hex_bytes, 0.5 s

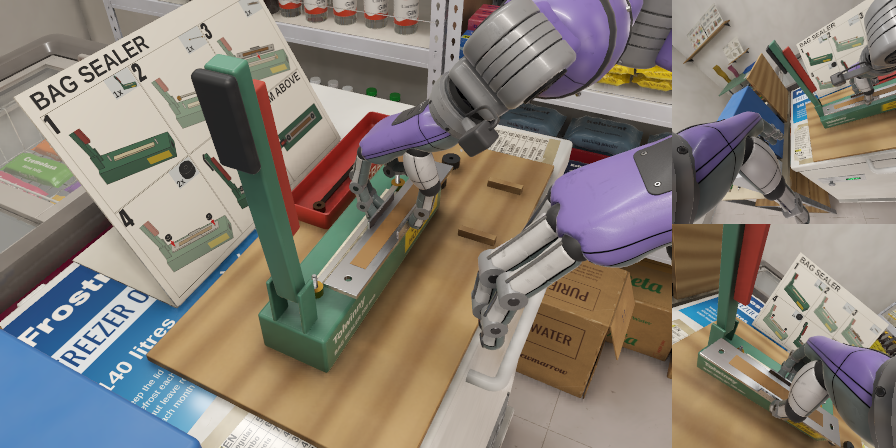R 41 419 499, 1 100 0, -87 1 49, 33, tips 15 23 124, 23 71 125, 6 71 125, -10 38 59. L 139 283 239, 0 100 0, 99 0 -13, 96, tips 15 12 123, 21 -106 124, 4 -106 125, -13 -107 122. Camera 556, -4 66 75, 100 6 0

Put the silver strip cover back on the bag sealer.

78DA568A8800800800CF5800800800800800800800800800800800800800800800800800800000800800800800800800800800800800800800
